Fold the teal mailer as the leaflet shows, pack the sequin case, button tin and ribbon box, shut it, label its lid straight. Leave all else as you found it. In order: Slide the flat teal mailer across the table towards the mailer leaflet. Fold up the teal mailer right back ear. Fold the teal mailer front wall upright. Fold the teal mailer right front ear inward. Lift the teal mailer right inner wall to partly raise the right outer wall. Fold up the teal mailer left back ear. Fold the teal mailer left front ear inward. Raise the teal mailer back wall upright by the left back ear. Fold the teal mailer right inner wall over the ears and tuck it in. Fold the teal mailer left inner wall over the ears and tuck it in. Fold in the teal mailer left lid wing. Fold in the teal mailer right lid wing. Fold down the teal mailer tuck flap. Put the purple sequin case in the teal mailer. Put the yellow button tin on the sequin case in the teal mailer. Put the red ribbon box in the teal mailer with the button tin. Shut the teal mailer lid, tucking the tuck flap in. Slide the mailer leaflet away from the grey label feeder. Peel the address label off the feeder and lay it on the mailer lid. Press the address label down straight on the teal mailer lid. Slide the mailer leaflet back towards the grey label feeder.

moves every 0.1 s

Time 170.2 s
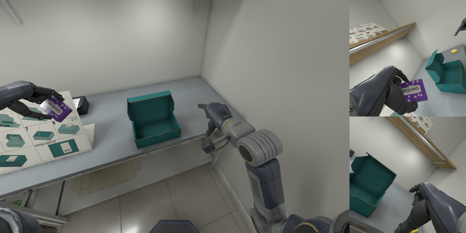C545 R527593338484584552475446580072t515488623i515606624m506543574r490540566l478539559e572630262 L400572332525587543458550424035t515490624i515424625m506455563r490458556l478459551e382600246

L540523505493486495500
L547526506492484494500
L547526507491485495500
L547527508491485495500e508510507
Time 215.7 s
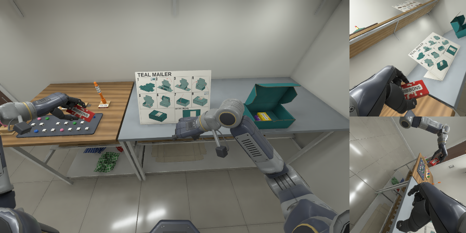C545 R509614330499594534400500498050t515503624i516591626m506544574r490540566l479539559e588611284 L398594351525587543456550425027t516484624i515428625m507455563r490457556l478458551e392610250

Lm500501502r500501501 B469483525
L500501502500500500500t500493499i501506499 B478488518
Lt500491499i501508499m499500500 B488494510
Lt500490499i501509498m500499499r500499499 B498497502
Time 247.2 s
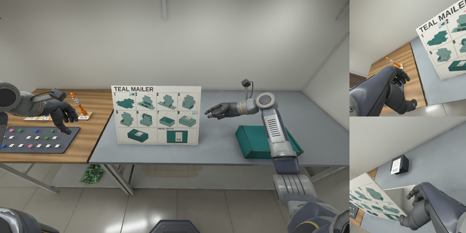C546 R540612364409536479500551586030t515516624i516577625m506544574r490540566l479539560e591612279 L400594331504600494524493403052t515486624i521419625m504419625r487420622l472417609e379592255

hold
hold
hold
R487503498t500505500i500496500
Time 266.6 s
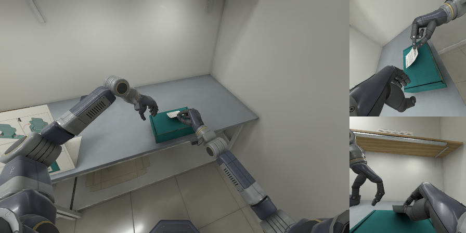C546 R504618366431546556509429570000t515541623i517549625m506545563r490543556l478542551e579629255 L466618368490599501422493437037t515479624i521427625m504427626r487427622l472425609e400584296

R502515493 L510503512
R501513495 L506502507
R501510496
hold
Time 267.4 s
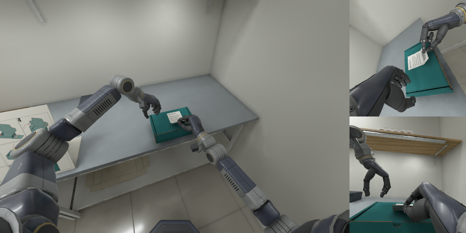C546 R505624363430546555509429570000t515541623i517549625m506545563r490543556l478542551e581629253 L469619372490599501422493437037t515479624i521427625m504427626r487427622l472425609e403583299

L516501505
L530503511e522493517
L536504514
R501499499 L536504515
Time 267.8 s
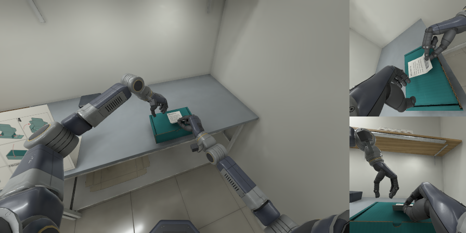C546 R505624363430546555509429570000t515541623i517549625m506545563r490543556l478542551e581629253 L479620376490599501422493437037t515479624i521427625m504427626r487427622l472425609e412581305

L534505513
L529506511
L518509506
L507511501
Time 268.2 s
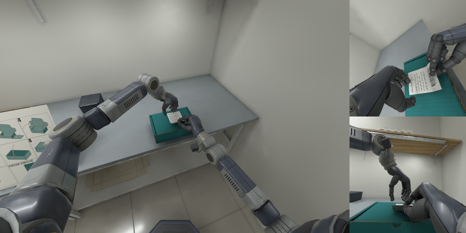C546 R505624363430546555509429570000t515541623i517549625m506545563r490543556l478542551e580629252 L492624381490599501422493437037t515479624i521427625m504427626r487427622l472425609e423581310

L500513499
L499513499
L499509499
L498509498
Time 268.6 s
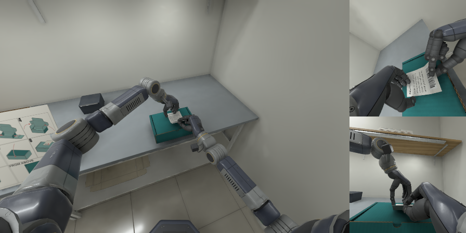C545 R505624364431546555509429570000t515541623i517549625m506545563r490543556l478542551e581629253 L492627382491600502422495437035t515479624i521429624m504428625r487427622l472425609e423583310

Li501498502
Li501497502
hold
Li500496501
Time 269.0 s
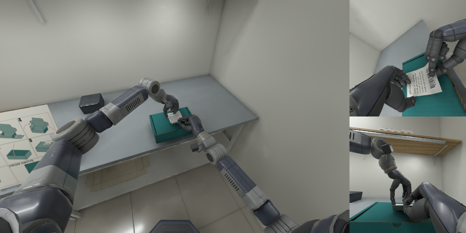C545 R505624364430546555509429570000t515541624i517549625m506545563r490543556l478542551e581629253 L492627382492600503422495437035t515479624i521430625m504428626r487427622l472425609e423583310

R500499500t508520491i505477488 Li500495501
R500497503t503507498i502492497
R500494505t500499500i500501500 Li501494502
R501496504t500498500i500502500
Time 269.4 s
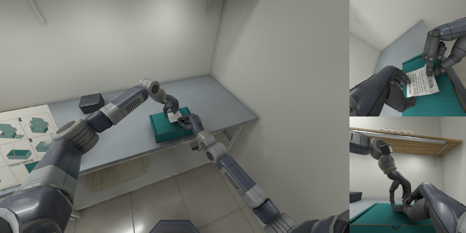C545 R505623365430546555509429570000t515540624i518551625m506545563r490543556l478542551e581629255 L492627382492600503422495437035t515479624i521430625m504427626r487427622l472425609e423583310

R501498501t500497500i499503500 Li501494502
R502500498t499496500i499504500 Li501493501
R502500495t499491500i498510500m500498503r500498504l501498503 L498509498
R502500494t500490500m500499503r500499503l500499503 Li501492501
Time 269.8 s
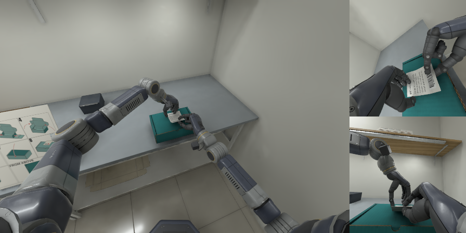C545 R506622364431546555509429570001t515534624i516556625m506545564r490542557l478542552e581629254 L492627382492600503422495437036t515479624i521429625m504427626r487427622l472425609e423583310

R502500493t500491500i499507500m500499507r500498507l500499504
R502498492m500500504r500500504l500499502
R502498491t503496500i500502500r500500504l500500502 Li500491501
R502498492t503499500m500500502r500500502l501498503 L496509500499500502500i499490501
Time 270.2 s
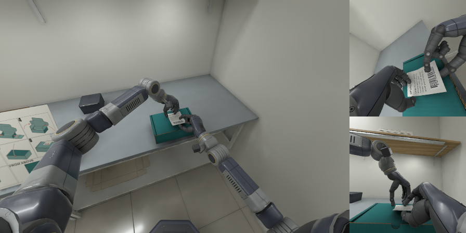C545 R506622362431546556509429570012t514526624i515563625m507544569r490541563l478540556e582629251 L493627382492600502422495438036t515479624i522429625m504427626r487427622l472425609e423583310

R502500494t501503501r500500502l501499504 Li499491501
R501501494t500504501m500500502r500500502 Li499491501
R502500495m500500502r500500501 Li498491502
R502500494m500500502r500499501 Li498490502
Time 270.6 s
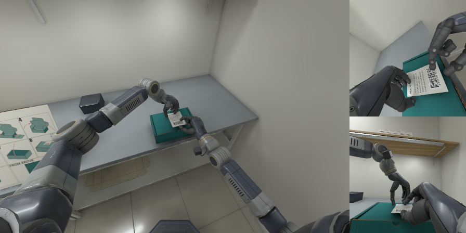C545 R507622359431546555509429570010t515529625i516563625m507543571r490541565l479539559e583629249 L493627382492600502422495438036t515479624i522429625m504428625r487427622l472425609e423584310

R502500494m500500502
R501500497m500500502 Li499489501
Li499489501
hold
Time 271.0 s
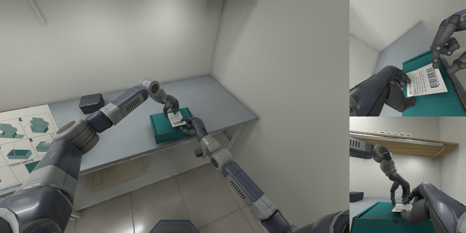C545 R508622358430546555509429570009t515529625i516563625m507543574r490540566l479539559e583629248 L493627382492600502422495438036t515479624i521429625m504427626r487427622l472425609e423584310

Li499489501
hold
L497509499
hold
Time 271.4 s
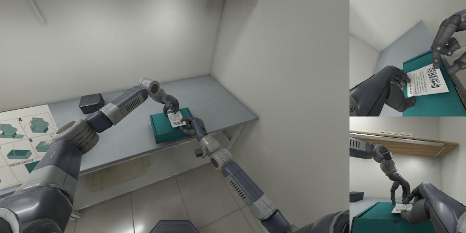C545 R508622358430546555509429570009t515529625i516563625m507543574r490540566l479539559e583629247 L493627382493600502422496438037t515479624i521426625m504427626r487427622l472425609e423584310

R500501501
Li500492502
hold
Li500493502
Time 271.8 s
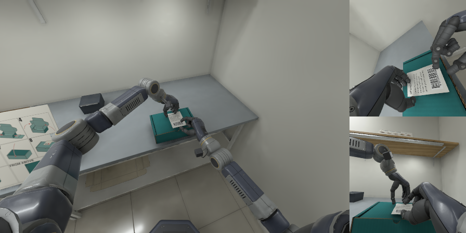C545 R508622358430546555509429570009t515529625i516563625m507543574r490540566l479539559e584629248 L493627382493600503422496438037t515479624i521426626m504427626r487427622l472425609e423584310

hold
Li500493501
Li500493500
hold
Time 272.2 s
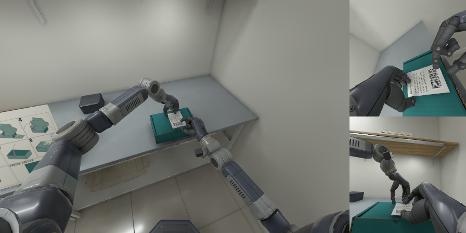C545 R508623358430546555509429570009t515529625i516563625m507543574r490540566l479539559e584629248 L493626382493600503422496438037t515479624i521427626m504427626r487427622l472425609e423584310

R501498494t500493499i500508500 L497505499
R505496482t500484499i500516500 L499495497499501503500e501492503
R508494474t500480500i500521501 L503490488i500495501e496491501
R510492472 L509491472i500501500e490498497
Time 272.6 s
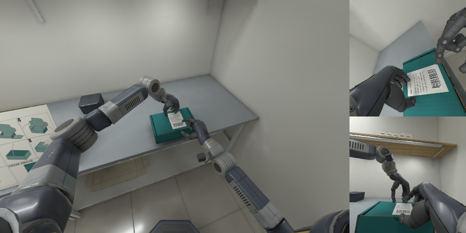C546 R510621351431546556509429570030t515516624i515578625m507543574r490540566l479539559e585628240 L493625379491600502421494439040t515479624i521420626m504427626r487427622l472425609e422582309

R510491475 L509499468i500506499e489505494
R511489484 L504509481i500506499e495507496
R512488493 L501512495
R513487500 L500509500i500502500
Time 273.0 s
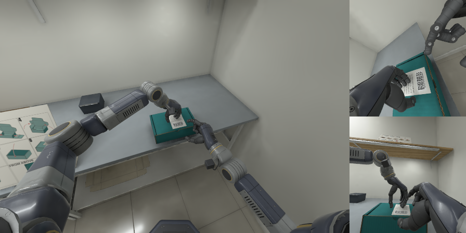C545 R515616344431546556509429570041t515508625i516586626m507543574r490540566l479539559e590625234 L496627372490600502421494438037t515479624i521427625m504427626r487427622l472425609e419584308

R514485503 L499501500499501500500
R514485504 L499493499
R513485504 L502489491
R513484503 L508491474
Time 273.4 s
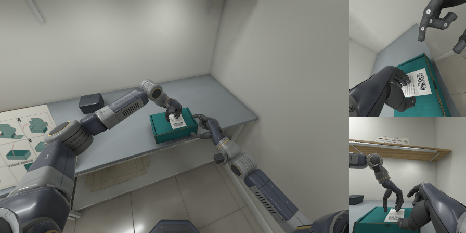C546 R521610346430546555509429570041t515508625i516586626m507543574r490540566l479539559e597620236 L496624370490600501421493439037t515479624i521428625m504427626r487427622l472425609e418583307

R511487502 L509500469
R505493500 L504509481
L500513494
L499510500e500502499
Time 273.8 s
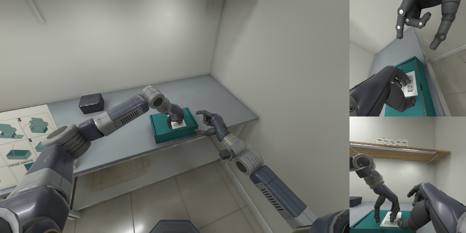C545 R524607347430546555509429570041t515508625i516586626m507543574r490540566l479539559e600618238 L498627362491600502421493439036t515479624i521428625m504427626r487427622l472425609e416586306

L499505500
hold
hold
L491485494t500503500i501494501m500496500r500497500l500497500
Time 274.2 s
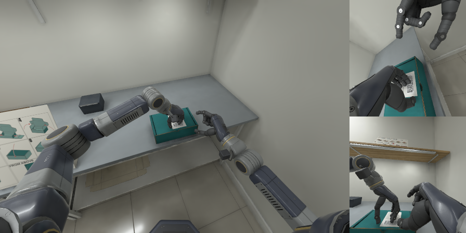C545 R524607347430546555509429570041t515508625i516586626m507543574r490540566l479539559e600618238 L499627362491600502421494439036t515479624i521429625m504428626r487427622l472425609e416586306

L482467488500498500500t500512500i501483500m500489499r500488500l500488500
L471467481502495498500t500519500i500479500m500483500r501485500l501484499e470490487
L461480475503491496500t500517500m500483500r500485500l501487498
L456487474503489495500i500493500r500490499
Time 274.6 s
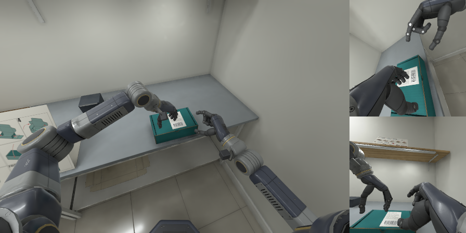C546 R524607347430546555509429570041t515508625i516586626m507543574r490540566l479539559e600618237 L487616355494600504426498433071t515496625i521408626m504411626r488412622l472408608e404584299

L457490475503489495500m500496500l500497499
L459491476503489495500
L460491477503489495500e471512458
L459490477503489495500e473511454
